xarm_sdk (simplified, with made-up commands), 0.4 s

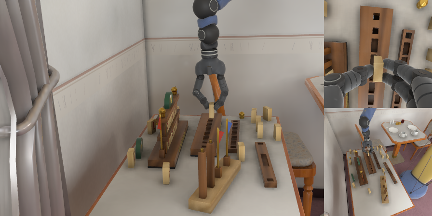R 639 -542 111, -3 0 -100, -96 29 3, 13, tips 0 -18 176, 15 17 178, -15 17 178. Base. Camera 978 855 541, -10 -95 -29, -99 12 -5
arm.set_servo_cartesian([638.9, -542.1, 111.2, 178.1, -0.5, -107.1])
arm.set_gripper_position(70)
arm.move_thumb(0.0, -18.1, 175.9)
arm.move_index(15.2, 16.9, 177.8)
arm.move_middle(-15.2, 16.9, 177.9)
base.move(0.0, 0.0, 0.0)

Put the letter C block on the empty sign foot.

arm.set_servo_cartesian([652.0, -541.8, 94.0, 178.7, -0.4, -107.8])
arm.set_gripper_position(1)
arm.move_thumb(0.0, -4.3, 169.9)
arm.move_index(15.2, 5.6, 173.5)
arm.move_middle(-15.2, 5.7, 173.6)
base.move(0.1, 0.1, 0.0)
